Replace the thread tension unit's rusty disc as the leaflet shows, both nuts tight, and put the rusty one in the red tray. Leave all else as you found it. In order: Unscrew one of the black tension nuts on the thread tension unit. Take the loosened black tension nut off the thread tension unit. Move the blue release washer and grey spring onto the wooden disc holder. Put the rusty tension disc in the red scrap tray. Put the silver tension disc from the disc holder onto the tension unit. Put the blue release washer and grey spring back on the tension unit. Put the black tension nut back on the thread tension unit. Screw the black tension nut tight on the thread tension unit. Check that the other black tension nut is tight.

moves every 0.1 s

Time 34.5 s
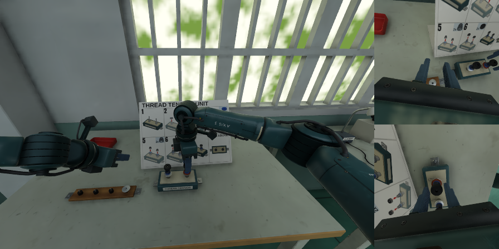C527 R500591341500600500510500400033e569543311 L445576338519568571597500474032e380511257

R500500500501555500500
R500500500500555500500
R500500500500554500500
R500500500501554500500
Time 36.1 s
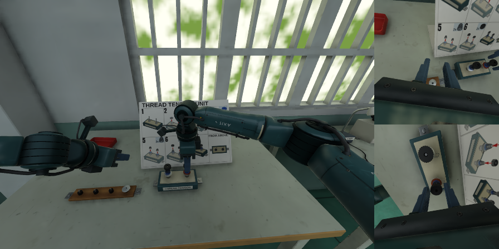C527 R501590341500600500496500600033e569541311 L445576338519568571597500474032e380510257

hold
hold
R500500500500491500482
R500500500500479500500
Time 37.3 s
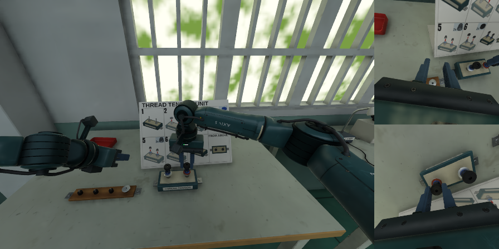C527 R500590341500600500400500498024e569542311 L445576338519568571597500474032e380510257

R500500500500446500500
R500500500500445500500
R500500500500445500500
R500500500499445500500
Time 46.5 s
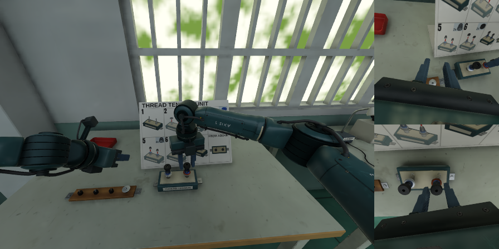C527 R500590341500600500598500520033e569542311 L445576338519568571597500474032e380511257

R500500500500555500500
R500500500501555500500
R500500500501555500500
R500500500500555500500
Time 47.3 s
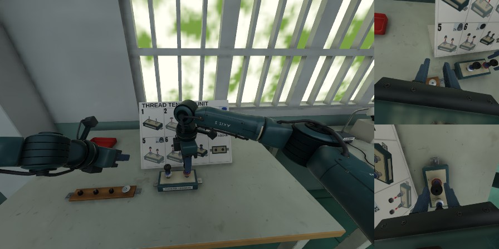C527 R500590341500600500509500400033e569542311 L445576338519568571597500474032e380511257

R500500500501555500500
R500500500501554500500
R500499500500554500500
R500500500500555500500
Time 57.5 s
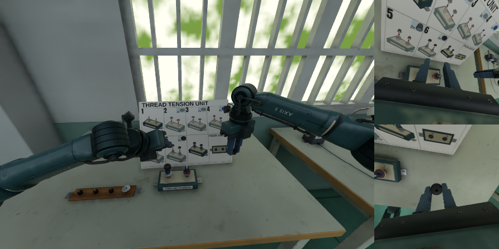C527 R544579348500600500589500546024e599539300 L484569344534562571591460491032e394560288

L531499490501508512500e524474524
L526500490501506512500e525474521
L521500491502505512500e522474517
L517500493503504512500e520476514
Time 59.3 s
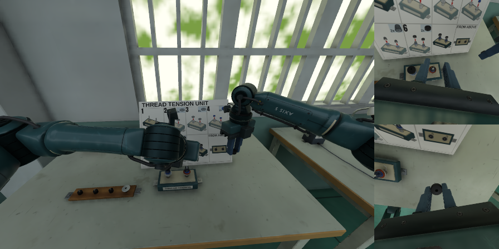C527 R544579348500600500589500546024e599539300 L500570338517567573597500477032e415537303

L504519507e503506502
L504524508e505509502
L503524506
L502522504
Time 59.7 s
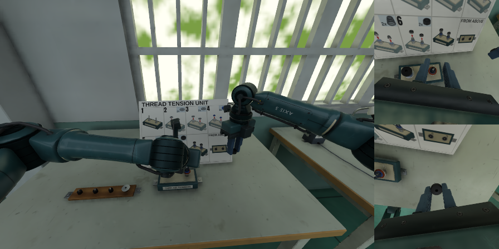C527 R538576346500600500589500545024e593536298 L495577340518567572597500476032e410538303

L501518502
L500514500
L500508499
hold
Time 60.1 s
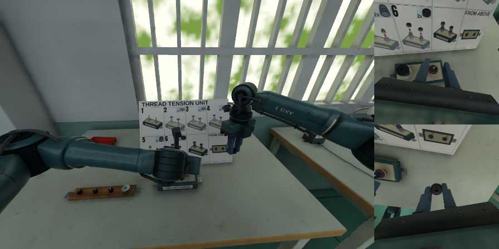C527 R538576346500600500589500545024e593536298 L495583340518567572597500476032e411542303

L500500500
hold
L499501501
L499507502
L499513502500500501500
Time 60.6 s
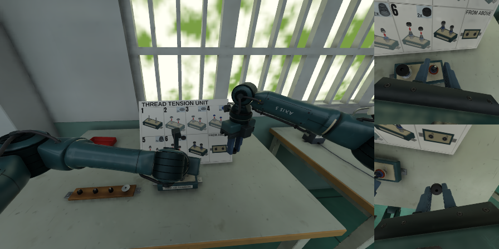C527 R538576346500600500589500545024e593536298 L495584340518567572597500476032e410542303

L500514502
L500512502
L500511501
L500508501
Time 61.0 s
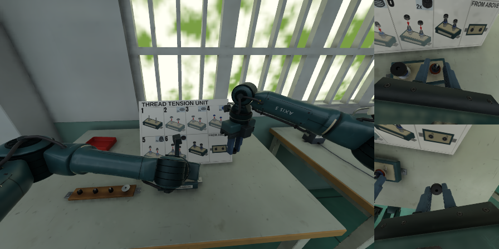C527 R538576346500600500589500545024e593536298 L495590341517567572597501476032e411546303

L500504500
hold
hold
hold
L500500500500500500481
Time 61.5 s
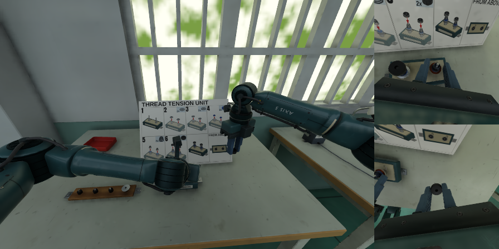C527 R538576346500600500589500545024e593536298 L495591341518567572597501476032e411546303

hold
hold
hold
hold
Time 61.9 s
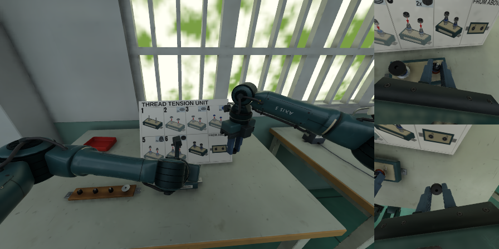C527 R538576346500600500589500545024e593536298 L495591341517567572597501476018e411546303

L500500500500500500494
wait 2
L500495500
L500491500
L500489500
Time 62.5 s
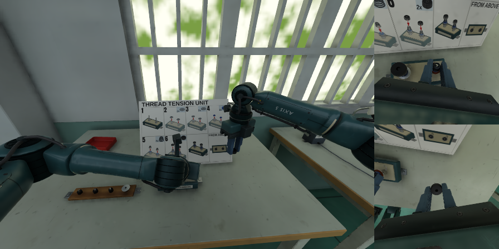C527 R538576346500600500589500545024e593536298 L495588341518567572597500476018e411545303

L500491500e500493500
L500495500e499495500
Le499498500
L500500500
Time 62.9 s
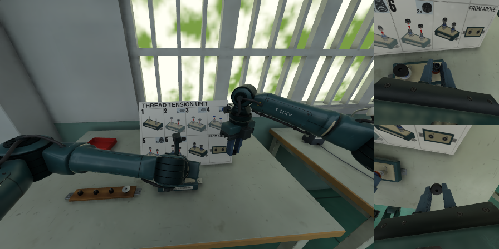C527 R544580348500600500589500546024e600539300 L501590343517567573597500477018e417547304

hold
hold
hold
L500505500
L500509500
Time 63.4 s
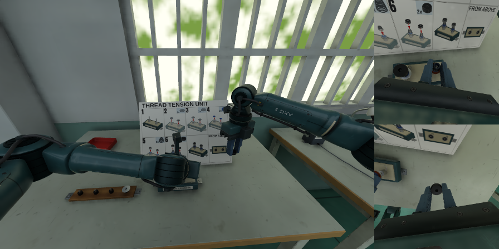C527 R544580348500600500589500546024e600539300 L501591343517567573597501477018e417548304

L500510500
L500509500
L500506500
hold
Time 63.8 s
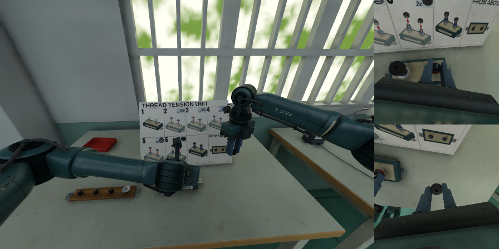C527 R544580348500600500589500546024e600539300 L501595343517567573597500477018e417550304

hold
hold
L500500500500500500510
L500500500501500500509
hold
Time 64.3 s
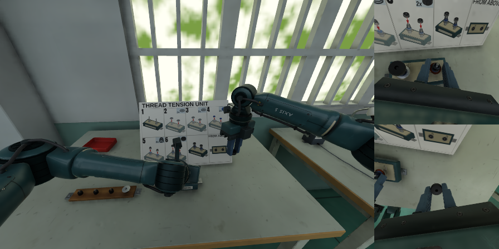C527 R544580348500600500589500546024e600539300 L501595343517566573597501477027e417550304

L500500500500500500500
hold
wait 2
L500499500500500499500
hold
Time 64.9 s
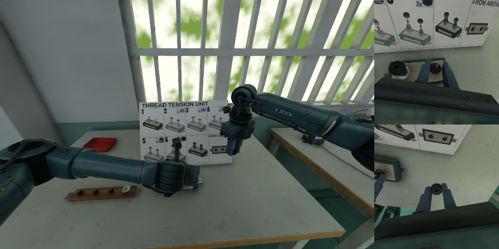C527 R544580348500600500589500546024e600539300 L501594343517566573597500477027e417550304

hold
hold
hold
L500500500500500500486
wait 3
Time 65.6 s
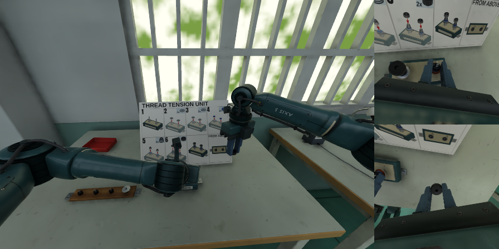C527 R544580348500600500589500546024e600539300 L501594343517566573597500477018e417550304

hold
L500500500500500500494
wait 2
L500496500
L500492500
L500490500
L500491500
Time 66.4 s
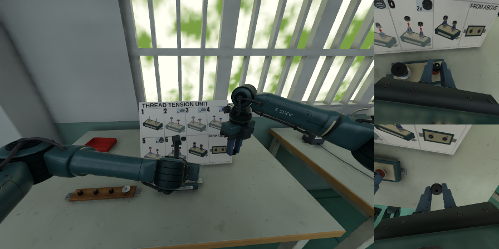C527 R544580348500600500589500546024e600539300 L501592343517566573597500477018e417549304

L500495500
hold
hold
L500493500
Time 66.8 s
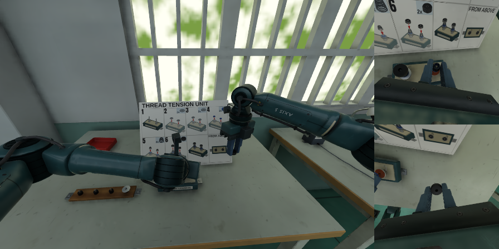C527 R544580348500600500589500546024e600539300 L501590343517566573597500477018e417548304

L499486500e500488501
L492482499
L483482497
L469485495500499500500
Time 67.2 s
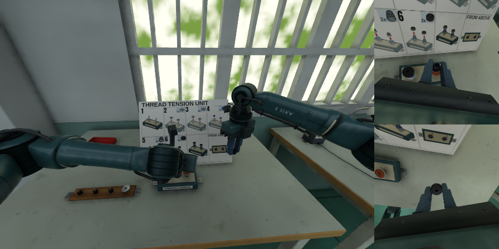C527 R544579348500600500589500546024e599539300 L497582342517566573597500477018e413542302

L457489492
L451494491500498500500
L449497491499497501500e456497468
L449499491e457498462
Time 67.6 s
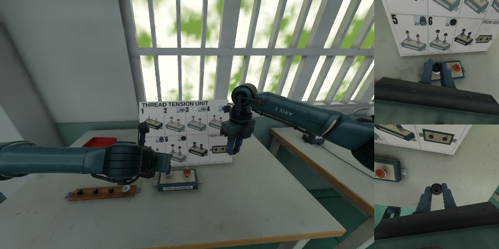C527 R544579348500600500589500546024e600538300 L477579338515566573598500480018e394541290

L450500491500498500500e459500457
L450502491500497500500e461502453
L450503492e466503449
L453506492500498500500e472506449
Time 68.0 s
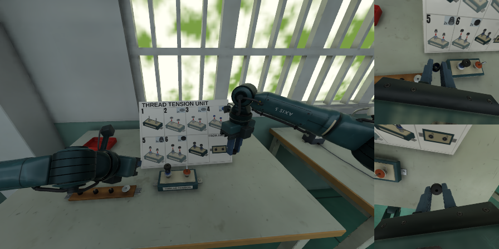C527 R544579348500600500589500546024e600539300 L455580334513566574599500483018e377542269

L458509492500497500500e480505454
L467511494
L474513495
L478516496
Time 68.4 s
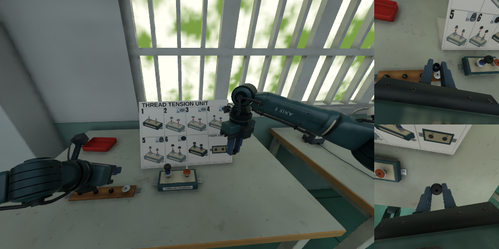C527 R544579348500600500589500546024e600539300 L439585331511566574599500485018e370544251

L481520497
L485523498
L490524498
L494522498
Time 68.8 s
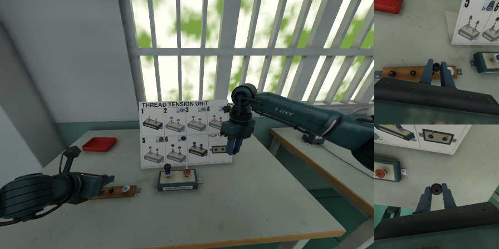C527 R544579348500600500589500546024e600539300 L433594330511566574599500485018e368546244

L497518499
L500511500
hold
L500500500
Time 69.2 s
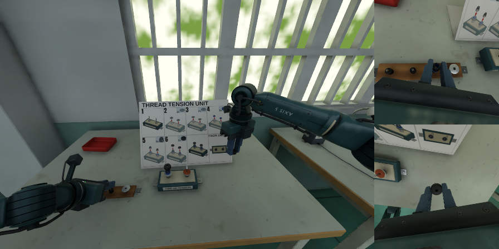C527 R544579348500600500589500546024e600539300 L432599330511566574599500486018e368547244

hold
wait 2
L500501500
L500503500
L500505500
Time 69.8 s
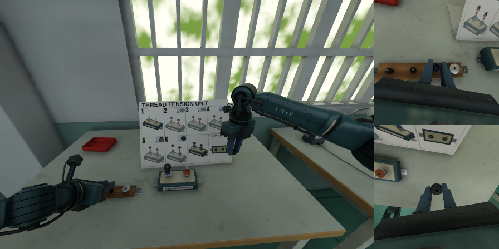C527 R544579348500600500589500546024e599539300 L432600330511566574599500486018e368547244

L500505501
L501505501
L500505500
L500505500
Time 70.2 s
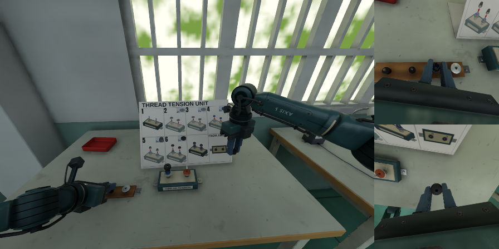C527 R544579348500600500589500546024e599539300 L432602330511566574599500486018e368548245

L500505500
L500504500
hold
hold
L500500499499500500519
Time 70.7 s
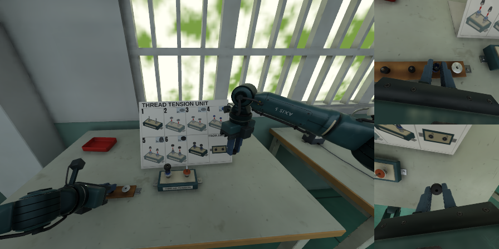C527 R544579348500600500589500546024e599539300 L432604330511566574599500486018e368548245

hold
hold
hold
L500498500
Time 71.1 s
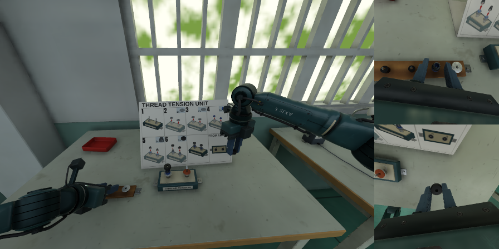C527 R544579348500600500589500546024e599539300 L432604330511567574599500486037e368548245

L500491500
L501481501
L505470502
L511462502
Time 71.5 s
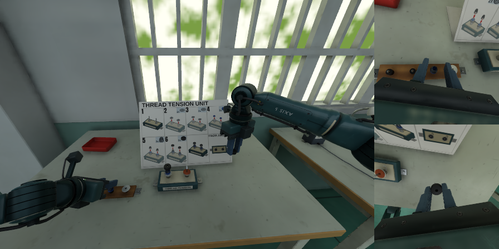C527 R544579348500600500589500546024e600539300 L433595330511567574599500486037e368547245

L524463504e505492526
L536468507e512491544
Re499499500 L544478509501502500500e518491553
L549486509501503500500
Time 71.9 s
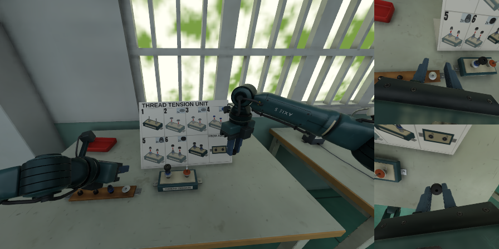C527 R544580348500600500589500546024e599539300 L448582333512567574599500484037e373544261

L551492509501502500500
L552496509501502500500
L551499509500502500500e540498549
L551500509500502500500e543496544
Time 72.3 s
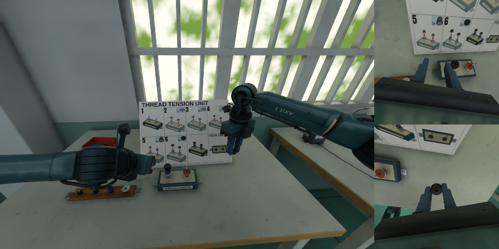C527 R544579348500600500589500546024e600538300 L470579337514566574598500481037e388542285

L551502508501503500500e542498537
L549504508501503500500e541501531
L540504507501502499500
L533505505
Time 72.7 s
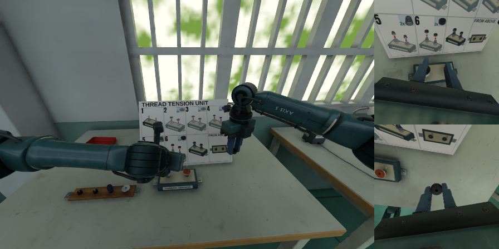C527 R544579348500600500589500546024e599538300 L491580341516565574598500478037e407541299

L527509504500501500500
L524512504
L515515503
L506516501
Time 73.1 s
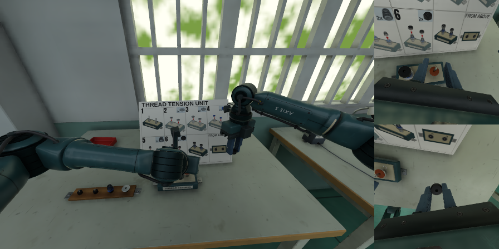C527 R544579348500600500589500546024e599538300 L501586343517566574597501477037e416545304

L501510500
hold
hold
hold
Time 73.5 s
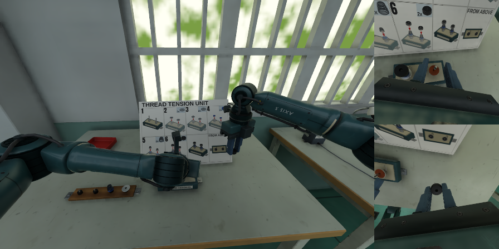C527 R544579348500600500589500546024e599538300 L501588343517565574597500477037e417547304

L500506500
L500511500e501504500
L500512500e501503500
L500510500
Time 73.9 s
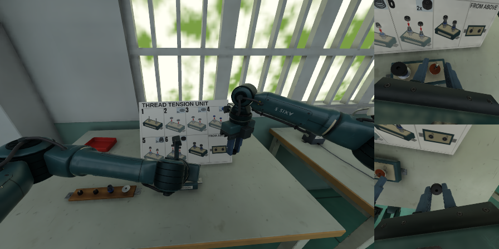C527 R544580348500600500589500546024e600538300 L501593343517565574597500477037e417549304

L500509500
L500507500
hold
L500501500
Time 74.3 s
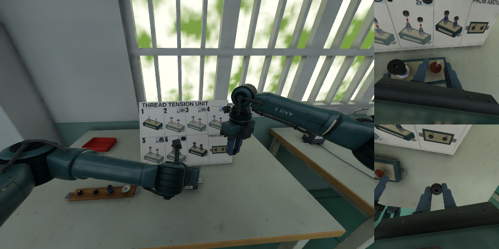C527 R544580348500600500589500546024e600538300 L501595343517565574597500477037e417550304

hold
hold
L500500500500500500484
hold
hold
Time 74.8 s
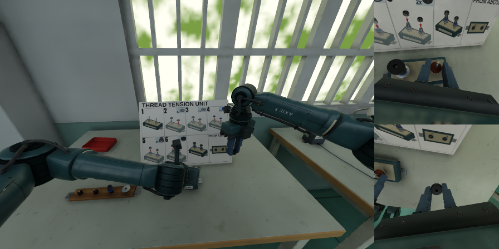C527 R544580348500600500589500546024e600538300 L501595343517565574597500477026e417550304

hold
hold
L500499500500500500494
hold
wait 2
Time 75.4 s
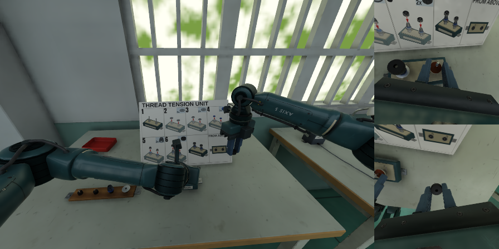C527 R544580348500600500589500546024e600538300 L501595343517565574597500477025e417550304

L500496500
L500491500
L500489500
L500491500
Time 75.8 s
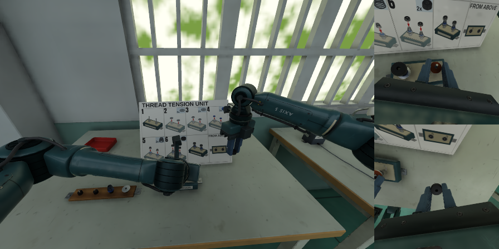C527 R544580348500600500589500546024e600538300 L501592343517565574597500477025e417549304

L500495500
hold
hold
hold
L500504500
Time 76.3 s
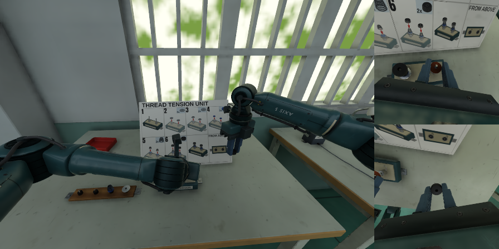C527 R544580348500600500589500546024e600538300 L501591343517565574597500477025e417548304

L500508500
L500510500
L500510500
L500506500
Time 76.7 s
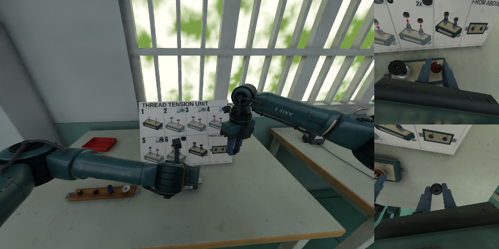C527 R544580348500600500589500546024e600538300 L501595343517565574597500477025e417551304

hold
hold
L500500500500500500510
hold
hold
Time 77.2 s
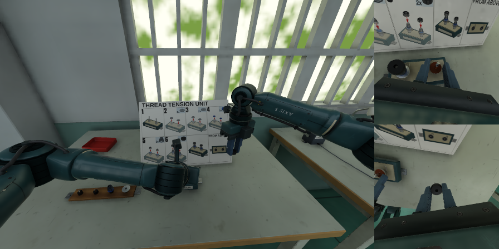C527 R544580348500600500589500546024e600538300 L501595343517565574597500477034e417551304

hold
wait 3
L500501500500500499500
hold
hold
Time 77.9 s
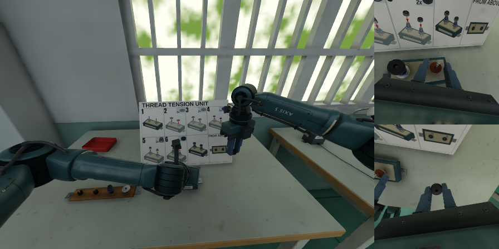C527 R544580348500600500589500546024e600538300 L501595343518565574597500477035e417551304

hold
hold
L500500500501500500486
hold
L500500500
